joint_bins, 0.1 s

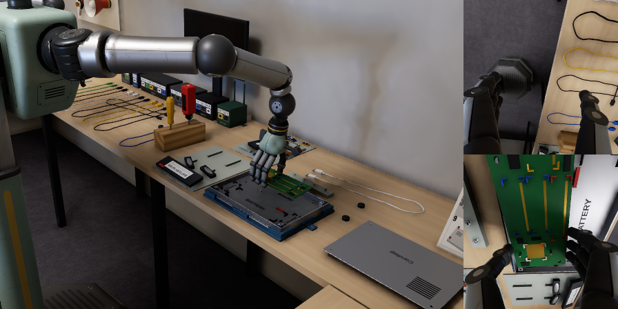R joints 102 63 -126 75 -68 18 -78, 511 -524 855, -3 9 -99, -100 0 3, 87, tips 0 -54 145, 23 50 146, 0 50 146, -23 50 146. L joints 139 78 -137 134 -84 7 -38, 357 377 965, 0 0 -100, 100 0 0, 126, tips 0 76 145, 23 -74 147, 0 -74 147, -23 -74 147. Torso joints 730. Base. Camera -550 -1315 1532, 68 60 -42, 67 -74 2

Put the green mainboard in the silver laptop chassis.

123 130 134 123 126 127 122 146 128 128 128 128 128 128 128 128 128 128 128 128 128 128 128 128 128 128 128 255 128 128 128 128 128 128 128 128 128 128 128 128 127 128 128 128
